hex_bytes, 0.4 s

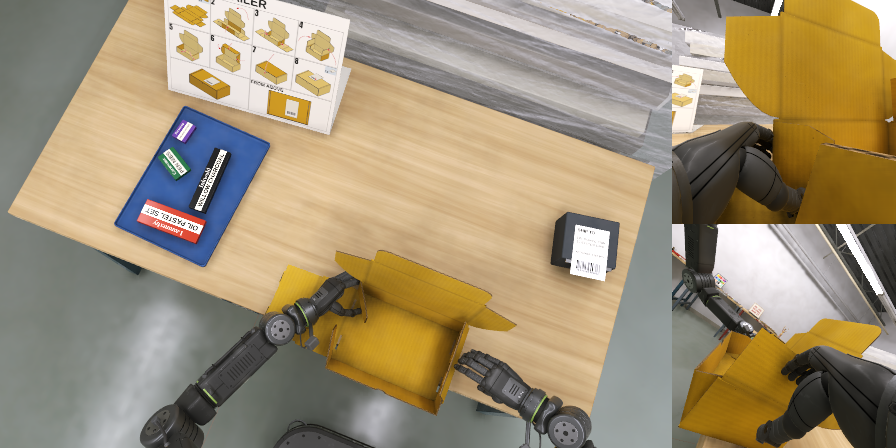R 283 1246 42, -47 84 29, -65 -54 54, 65, tips 13 0 104, 17 78 106, 3 78 106, -10 79 102, -23 80 90. L 69 1342 217, 83 55 -2, -31 43 -85, 58, tips 16 -10 104, 17 -80 105, 3 -81 105, -11 -81 102, -23 -82 89. Base. Camera 2165, 1 96 28, 100 -1 0

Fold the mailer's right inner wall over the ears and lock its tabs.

88C8A49959707CB7260C38007E67F37FE8367F680081A80080081A80080080D7F37FE7F17ED86780C87A1B98B58CB82B800800800800800800800800800800800800800800800
